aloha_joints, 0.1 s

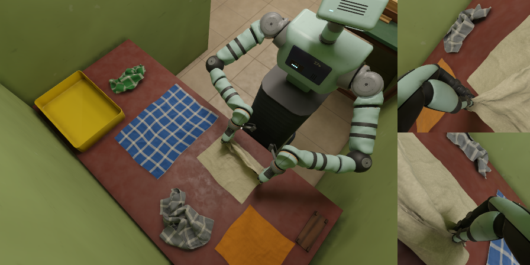R joints 58 35 -64 102 61 -101 109, 496 -74 69, -9 0 -100, 99 -7 -9, 0, tips 11 32 106, 18 40 105, 3 42 106. L joints 53 46 -48 100 68 -92 79, 547 166 118, -9 0 -100, -99 7 9, 0, tips 12 -38 104, 18 -40 105, 3 -37 105. Torso joints 266. Base. Camera 927 111 1178, -30 -27 -91, -68 73 1
[0.933, 0.799, -0.831, 1.738, 1.188, -1.600, 1.383, 0.00, 0.012, -0.038, 0.104, 0.018, -0.040, 0.105, 0.003, -0.037, 0.105, 1.010, 0.614, -1.113, 1.774, 1.066, -1.757, 1.903, 0.00, 0.011, 0.032, 0.106, 0.018, 0.040, 0.105, 0.003, 0.042, 0.106, 0.266, 0.000, 0.000, 0.000]

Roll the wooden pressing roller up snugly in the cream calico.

[0.967, 0.760, -0.839, 1.638, 1.196, -1.581, 1.328, 0.00, 0.018, -0.071, 0.083, 0.014, -0.017, 0.090, 0.005, -0.026, 0.097, 1.026, 0.604, -1.101, 1.708, 1.090, -1.714, 1.842, 0.00, 0.018, 0.076, 0.081, 0.013, 0.016, 0.090, 0.004, 0.028, 0.097, 0.266, 0.000, 0.000, 0.000]
